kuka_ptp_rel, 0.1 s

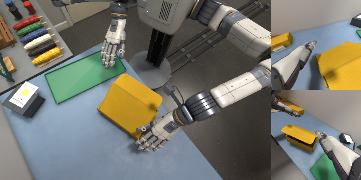R joints 90 32 -67 131 65 -93 102, 431 -1 1021, 0 38 -93, 100 -1 0, 30, tips 56 104 75, 27 143 97, 4 154 102, -18 145 98, -40 123 85. L joints 116 55 -115 92 103 -49 37, 619 246 967, -12 -34 -93, -99 8 9, 30, tips 57 -103 74, 27 -143 97, 4 -153 102, -17 -145 98, -40 -123 85. Torso joints 587. Base. Camera 736 211 1537, -33 -15 -93, -53 85 5

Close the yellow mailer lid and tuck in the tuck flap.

R: PTP_REL {A1 1.63, A2 -2.02, A3 0.20, A4 -1.44, A5 2.99, A6 -1.39, A7 -2.34}
R: GRIP(30.1)
L: PTP_REL {A1 -0.33, A2 -2.10, A3 0.38, A4 -1.51, A5 0.21, A6 -1.55, A7 -2.85}
L: GRIP(29.2)
